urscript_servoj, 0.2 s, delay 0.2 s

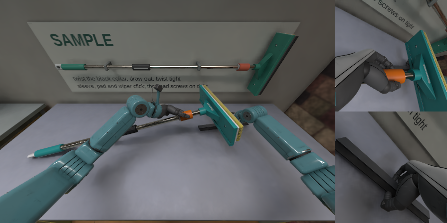R joints 49 41 -35 76 47 -58 8, 624 -341 10, 0 0 -100, 99 16 0, 20, tips 16 22 107, 17 71 108, 6 44 65. L joints 55 14 -44 95 57 -63 98, 539 -83 184, -18 -95 -25, -81 0 59, 31, tips 14 -23 124, 21 -70 126, 3 -68 125. Torso joints 270. Base. Head 0 41. Camera 168 0 532, 75 0 -66, 0 -100 0
servoj([0.8538, 0.7124, -0.6172, 1.3269, 0.8153, -1.0140, 0.1327]) # right
rq_move(201) # right
set_thumb([0.016, 0.022, 0.107]) # right
set_index([0.017, 0.071, 0.108]) # right
set_middle([0.006, 0.044, 0.065]) # right
servoj([0.9531, 0.2444, -0.7650, 1.6644, 1.0018, -1.0930, 1.7096]) # left
rq_move(174) # left
set_thumb([0.014, -0.023, 0.124]) # left
set_index([0.021, -0.070, 0.126]) # left
set_middle([0.003, -0.068, 0.125]) # left
set_torso([0.270])
set_base([0.000, 0.000, 0.0000])
set_head([0.0012, 0.7202])

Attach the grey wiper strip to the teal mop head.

servoj([0.8142, 0.8117, -0.5973, 1.3691, 1.1029, -1.0049, -0.2378]) # right
rq_move(241) # right
set_thumb([0.016, 0.025, 0.106]) # right
set_index([0.017, 0.067, 0.107]) # right
servoj([0.9498, 0.2489, -0.7651, 1.6731, 0.9992, -1.0950, 1.7152]) # left
rq_move(214) # left
set_thumb([0.021, -0.058, 0.111]) # left
set_index([0.020, -0.044, 0.116]) # left
set_middle([0.004, -0.055, 0.120]) # left
